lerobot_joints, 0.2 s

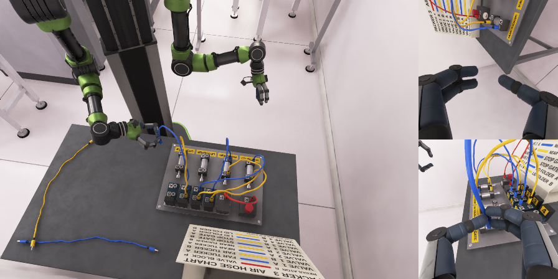R joints 2 -24 112 76 -95 8, 376 -15 194, 57 76 -31, 80 -60 0, 0, tips 0 -9 126, 12 4 132, -12 10 131. L joints 64 -9 120 20 -99 -74, 383 480 216, 87 -17 -47, -43 21 -88, 31, tips 0 24 129, 12 -24 130, -12 -24 130. Torso joints 751. Base. Camera 925 -40 1073, -46 22 -86, 39 92 2
{"right_j1.pos": 1.6, "right_j2.pos": -23.7, "right_j3.pos": 111.7, "right_j4.pos": 75.7, "right_j5.pos": -95.4, "right_j6.pos": 8.3, "right_grip.pos": 0, "right_thumb_x.pos": 0.0, "right_thumb_y.pos": -9.0, "right_thumb_z.pos": 126.3, "right_index_x.pos": 11.5, "right_index_y.pos": 4.2, "right_index_z.pos": 132.2, "right_middle_x.pos": -11.5, "right_middle_y.pos": 10.1, "right_middle_z.pos": 130.6, "left_j1.pos": 63.5, "left_j2.pos": -8.8, "left_j3.pos": 119.6, "left_j4.pos": 20.2, "left_j5.pos": -99.3, "left_j6.pos": -73.7, "left_grip.pos": 24, "left_thumb_x.pos": 0.0, "left_thumb_y.pos": 24.2, "left_thumb_z.pos": 129.4, "left_index_x.pos": 11.5, "left_index_y.pos": -23.5, "left_index_z.pos": 130.2, "left_middle_x.pos": -11.5, "left_middle_y.pos": -23.5, "left_middle_z.pos": 130.2, "t1.pos": 751.0, "forward.pos": 0.0, "left.pos": 0.0, "turn_left.pos": 0.0}

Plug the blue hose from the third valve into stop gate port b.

{"right_j1.pos": 0.0, "right_j2.pos": -17.2, "right_j3.pos": 102.0, "right_j4.pos": 80.6, "right_j5.pos": -95.2, "right_j6.pos": 1.1, "right_grip.pos": 0, "right_thumb_x.pos": 0.0, "right_thumb_y.pos": 2.3, "right_thumb_z.pos": 118.9, "right_index_x.pos": 11.5, "right_index_y.pos": -9.4, "right_index_z.pos": 122.5, "right_middle_x.pos": -11.5, "right_middle_y.pos": -1.1, "right_middle_z.pos": 123.6, "left_j1.pos": 63.5, "left_j2.pos": -8.7, "left_j3.pos": 119.5, "left_j4.pos": 20.2, "left_j5.pos": -99.3, "left_j6.pos": -73.6, "left_grip.pos": 25, "left_thumb_x.pos": 0.0, "left_thumb_y.pos": 24.4, "left_thumb_z.pos": 129.5, "left_index_x.pos": 11.5, "left_index_y.pos": -23.8, "left_index_z.pos": 130.3, "left_middle_x.pos": -11.5, "left_middle_y.pos": -23.8, "left_middle_z.pos": 130.3, "t1.pos": 751.0, "forward.pos": 0.1, "left.pos": 0.0, "turn_left.pos": 0.0}
